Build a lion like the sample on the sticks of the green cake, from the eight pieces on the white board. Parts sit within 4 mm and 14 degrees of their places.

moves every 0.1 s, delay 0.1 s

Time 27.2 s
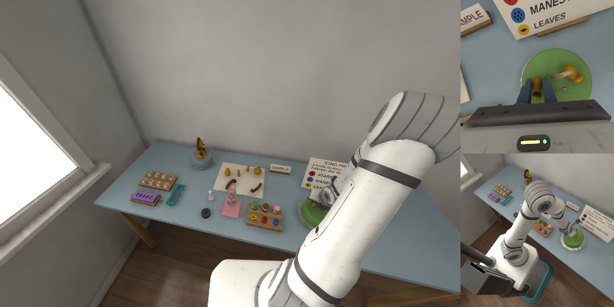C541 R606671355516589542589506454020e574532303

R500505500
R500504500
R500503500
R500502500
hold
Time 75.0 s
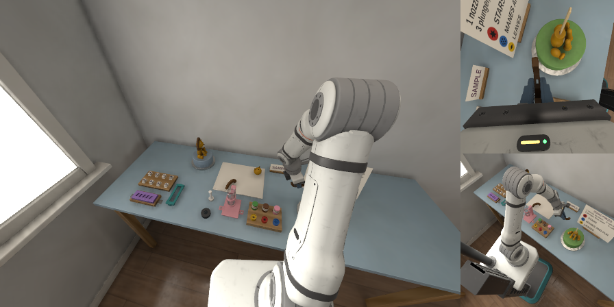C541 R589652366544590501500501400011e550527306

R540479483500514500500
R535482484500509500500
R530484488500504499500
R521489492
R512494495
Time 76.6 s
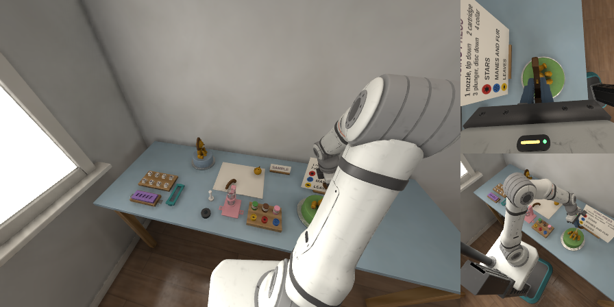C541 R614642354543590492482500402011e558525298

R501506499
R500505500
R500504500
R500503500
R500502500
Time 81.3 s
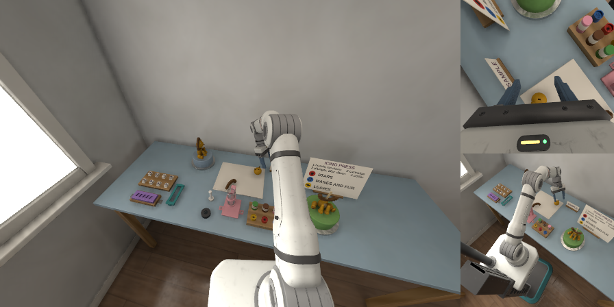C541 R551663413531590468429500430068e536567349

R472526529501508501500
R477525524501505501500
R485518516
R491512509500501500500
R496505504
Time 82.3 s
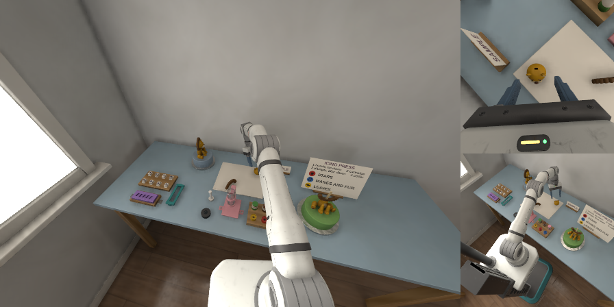C541 R540674424528590466423500437068e531588358

R503507497
R505513495501499500500
R507518493
R507520493500499500500
R506519494
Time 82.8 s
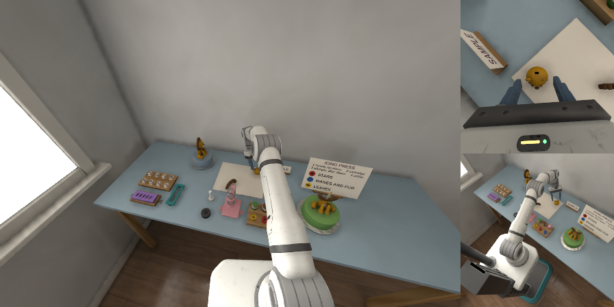C541 R543682422528590467423500436063e532588358

R503515496500499499500
R502508497
R500503499
R500501500
R500500500500500501482
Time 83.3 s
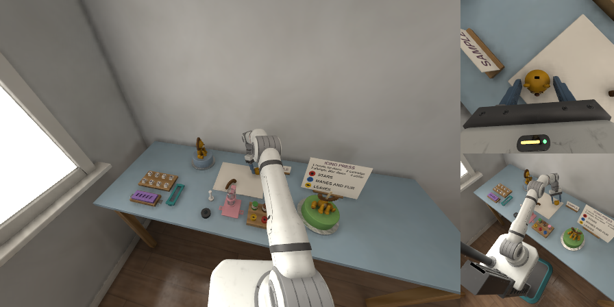C541 R544686421529590467424501435063e532590358

hold
R500499500500500500500
hold
hold
hold
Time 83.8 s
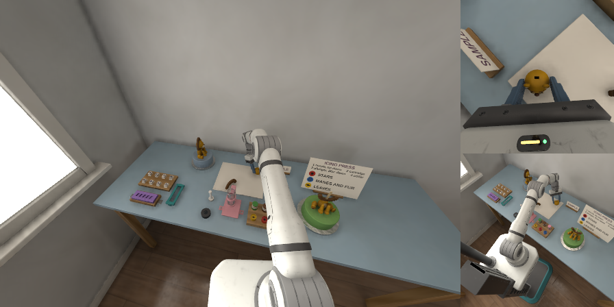C541 R544686421529590467424500435048e533589358

hold
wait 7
R500495500
R501488499
R503477497
R506469493501498499500
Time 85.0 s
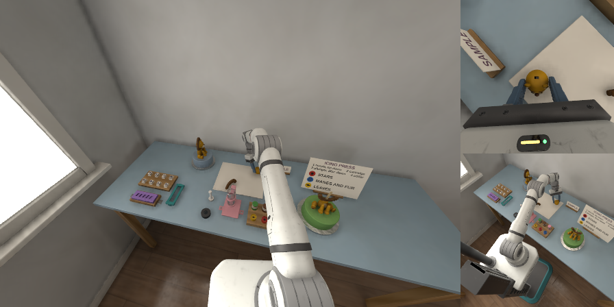C541 R544684420529590467424500435046e533588358

R515468485501490496500
R523472477501483493500
R526479475500477492500
R525484477500473492500
R523487478499470493500
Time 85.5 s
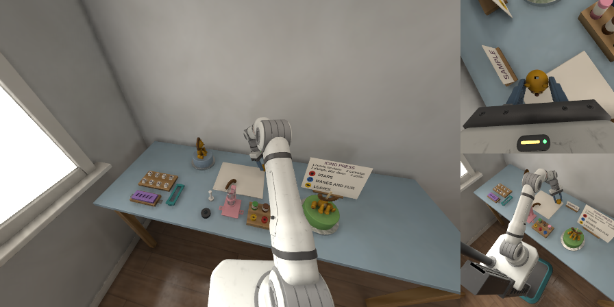C541 R555669411545587479446508416046e533562346

R523487478498470494500
R523487479498470495500
R522488479498470497500
R522488478497470498500
R522487477497470499500
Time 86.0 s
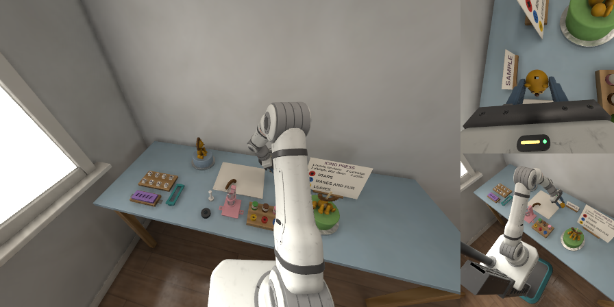C541 R566663400557582504495509401046e536547334

R522487476497470500500
R522487474498471501500
R523486473498471502500
R524486472498470502500
R525485470498470502500
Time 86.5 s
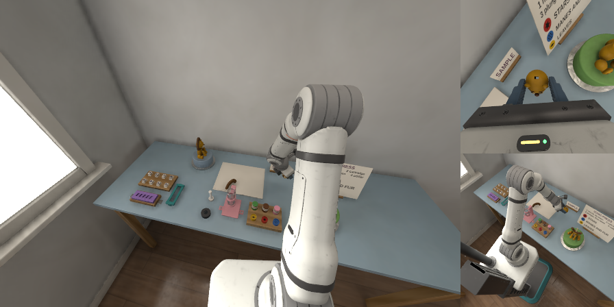C541 R580655386544583534555505416046e548529310

R524486469498472502500
R519489475498478502500
R512492483498485501500
R509494487498489500500
R510495487499490500500
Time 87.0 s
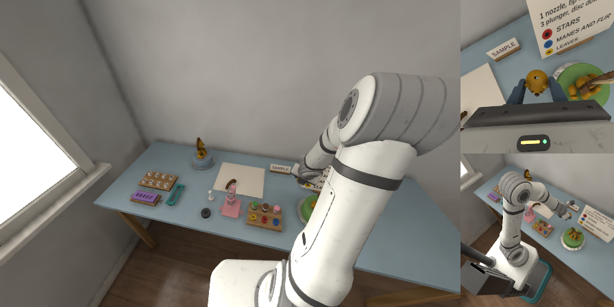C541 R590649373525586545584504446046e554523295

R511494488500490501500
R513493485499486501500
R519489476498480500500
R524486468497476499500
R527485464495476499500
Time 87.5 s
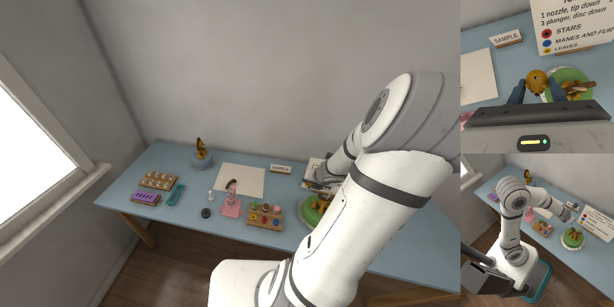C541 R598645362510587548596504472046e558521285

R527485464495481498500
R526487467
R522488474499500498500
R515492483
R509496491
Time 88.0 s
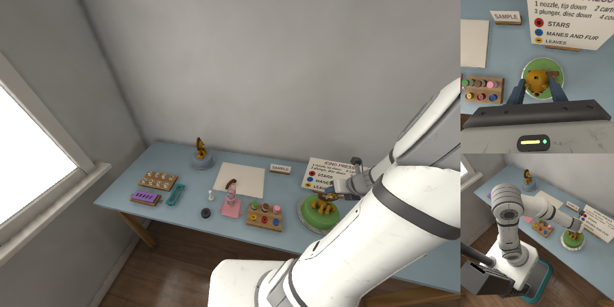C541 R612637346503589545600500493046e558520277

hold
R501499499
hold
hold
hold
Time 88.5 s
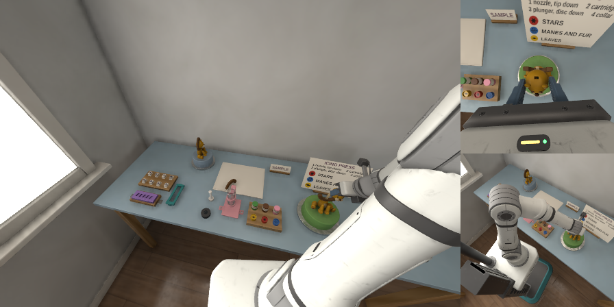C541 R613637344504589545600499492046e558520277

R500501505
R501501510500499501500
R502501514500499502500
R502502516
R501504511
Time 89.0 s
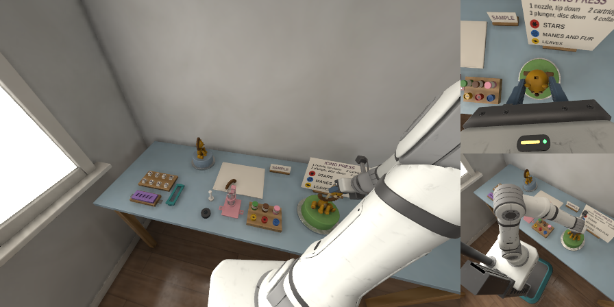C541 R614638349502590544600501493046e561521280

R501505505500500500500
R501506501
R500506500
R500505500
R500503500
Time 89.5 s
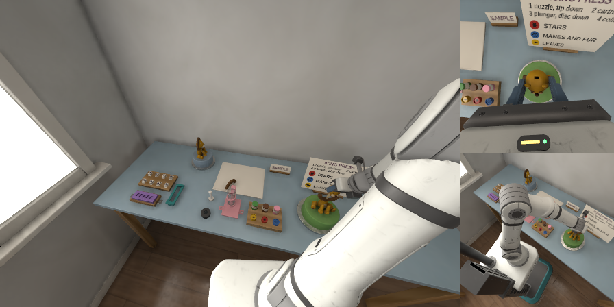C541 R614641351502590544600501493046e563522282

R500502500
hold
hold
hold
R500502500500500500495
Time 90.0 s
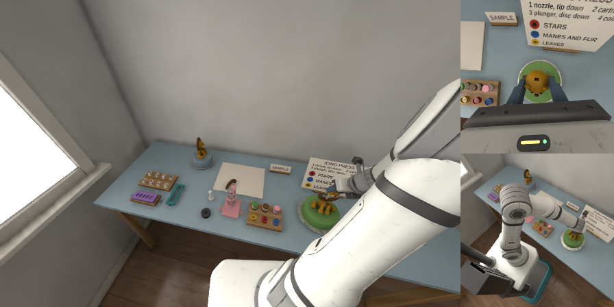C541 R614641351502590544600501493046e564522283

R500503500
R500503500500500500497
R500504501499500500504
R500503501499500500504
R500502500500500500504
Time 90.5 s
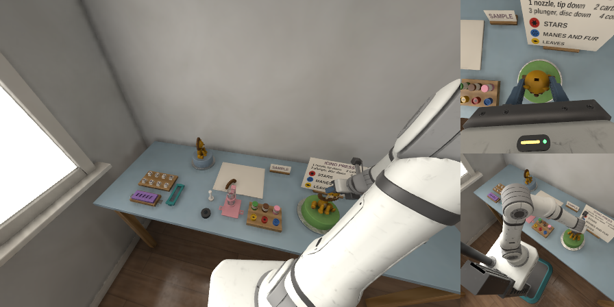C541 R614643351502590544600501493048e564522284

R500503500
R500503500500500500490
hold
hold
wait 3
R500503501498500501500
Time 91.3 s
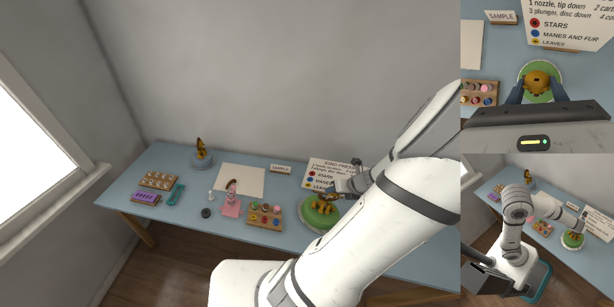C541 R614643351502590544600501494050e565522284

hold
R500502501498499500500
R500500500498499500500
R501499500498499500500
R501499500498499500500
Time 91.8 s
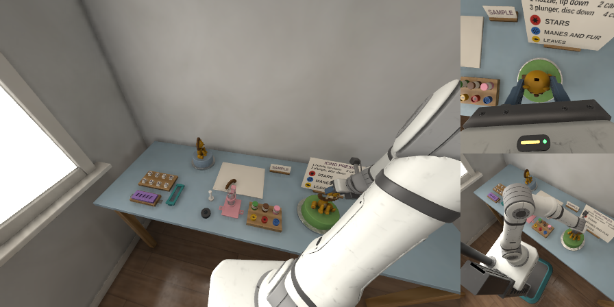C541 R614643351500591541600502495050e565523285

R500499500498499501500
R500499501498500501500
R500499500498499500500
R500499500498499500500
hold
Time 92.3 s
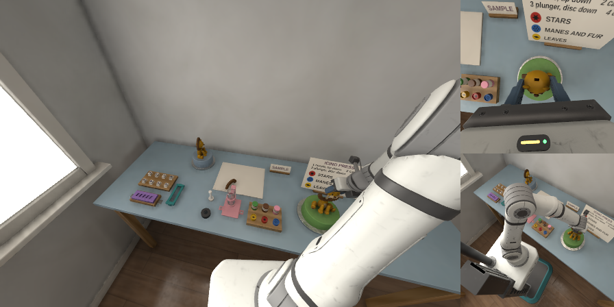C541 R614643351499593537600502497050e566523285

hold
R500503500500500500505
R500506500
R500509500
R499510500
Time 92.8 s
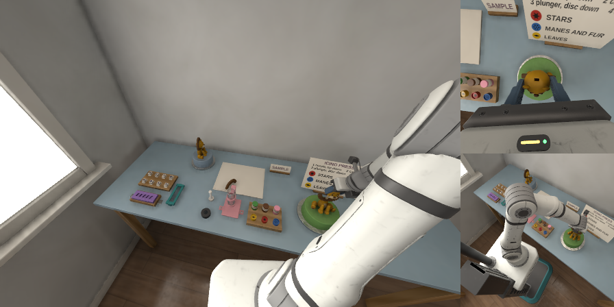C541 R614645351499593536600503497051e567524287

R499512500
R500514500
R500515500
R500514500
R500510500
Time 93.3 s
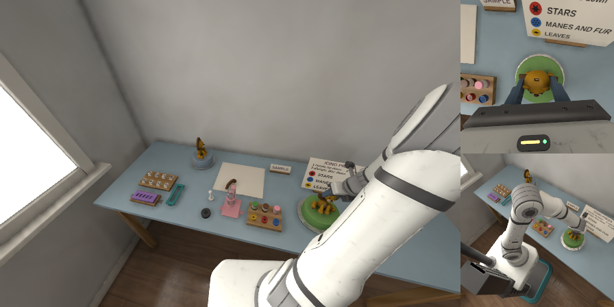C541 R614652351499593536600503497051e570526290

R500505500
hold
hold
hold
hold
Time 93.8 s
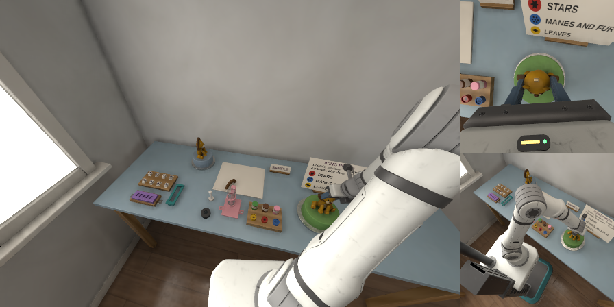C541 R614655351499593536600502497051e572527291

R500500500500499501510
hold
R500500500500500500500
hold
hold
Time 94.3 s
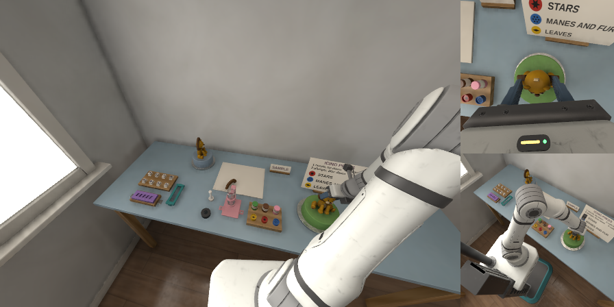C541 R614655351499593536600503497061e572527291

R500500500
hold
hold
hold
R500495498
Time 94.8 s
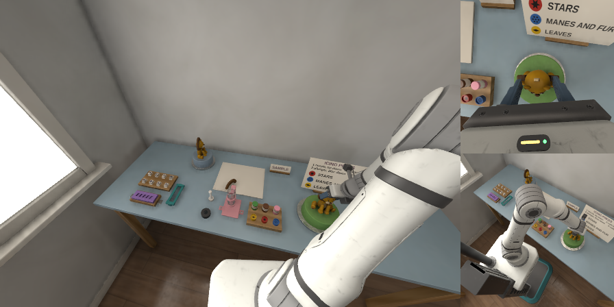C541 R614655351499593536600503497061e572527291

R500488495
R498478491
R496470490500500500468
R488471494502500499500
R478479500503500498500
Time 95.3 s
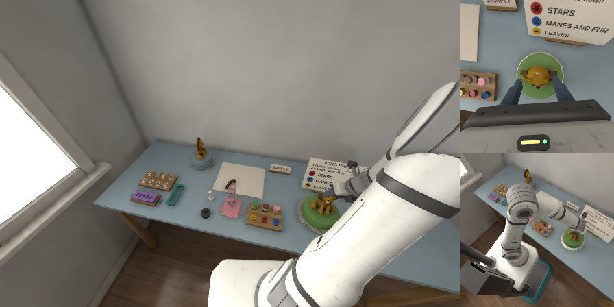C541 R613646348499593537600503497061e566523285

R468492510503501499500
R461504519503503502500
R458511525504506503500
R457513527505509503500
R456513527504510503500
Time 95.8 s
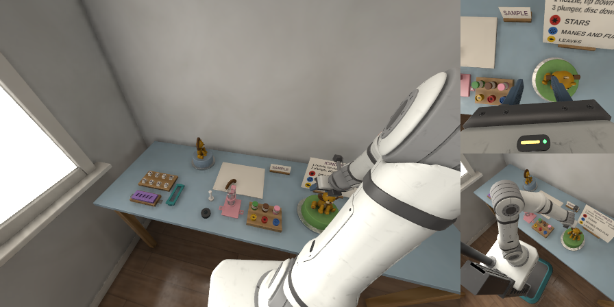C541 R593644356501590543599504491046e555520283

R457513527503509502500
R457513527502509501500
R456512526501508501500
R455512525500508500500
R455511524500508500500
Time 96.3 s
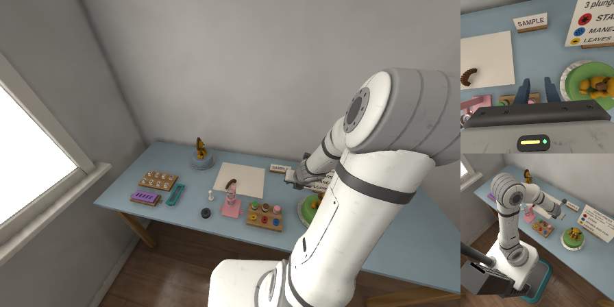C541 R569651370506589545596507474029e548523295

R454511521500508500500
R454512518499508499500
R453512516499509498500
R452512514499510498500
R452513512498511498500
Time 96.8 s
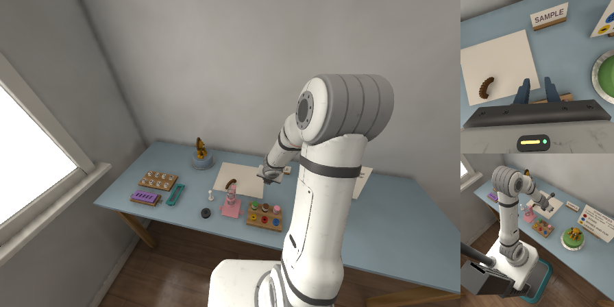C541 R546657379515589543592504460029e538526305

R452514510498512498500
R452514510499513499500
R452514510499514499500
R452514510498515499500
R453515511498515500500
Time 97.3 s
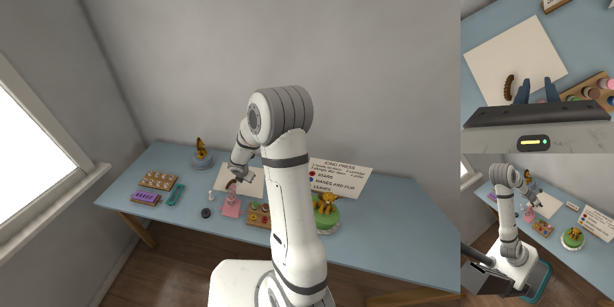C541 R519665385527589535579500439029e520535316

R458513512500510501500
R464511512501504501500
R475507509
R485504506500499501500
R493501503
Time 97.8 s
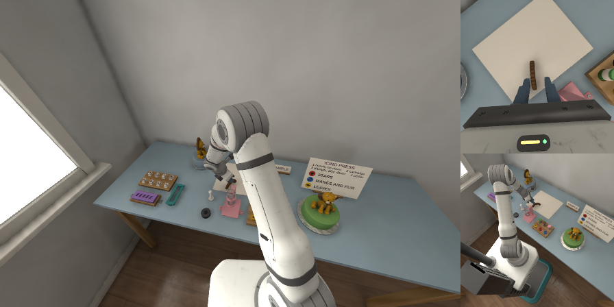C541 R498672391532590530569499428029e506545323

R498500501
hold
hold
hold
hold
R502503502501500500495
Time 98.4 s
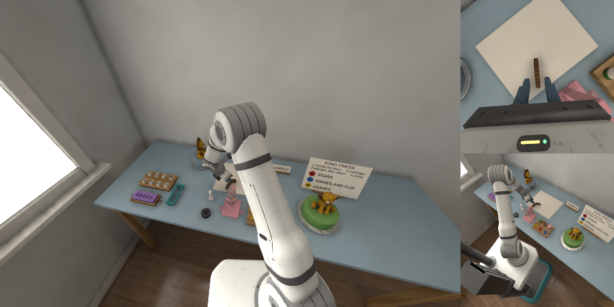C541 R496672391531590530570500428029e505546324

R504506504
R506512506
R507517507
R506519506
R504516505501499500500
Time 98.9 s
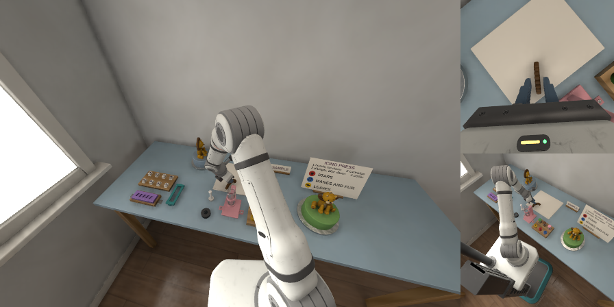C541 R499679394531590531570500428024e505550329

R503512503
R502508501500500500500
R501504501
hold
hold
